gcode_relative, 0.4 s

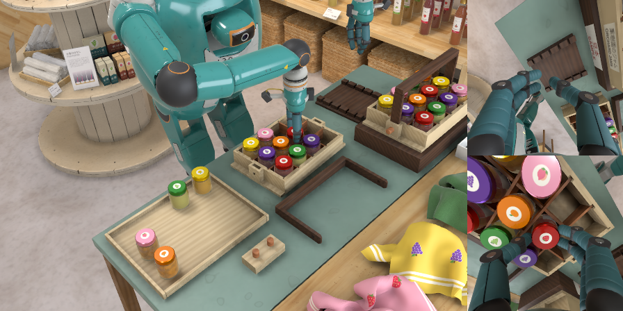R 399 -30 872, -3 3 -100, -74 67 4, 38, tips 0 -28 145, 12 28 146, -12 26 147. L 341 296 961, -1 0 -100, 87 -50 -1, 12, tips 0 15 146, 12 -14 147, -12 -14 146. Base. Camera 1131 -807 1711, -60 46 -65, 66 74 -8

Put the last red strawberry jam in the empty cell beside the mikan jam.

T1 G91 G1 X0.0 Y0.0 Z0.0 A0.0 B0.0 C0.0 S48.9
T1 M100 (thumb) 0.0 -21.0 4.2
T1 M100 (index) 0.0 17.5 2.3
T1 M100 (middle) 0.0 18.1 3.3
T2 G91 G1 X0.0 Y0.0 Z0.0 A0.0 B0.0 C0.0 S11.7
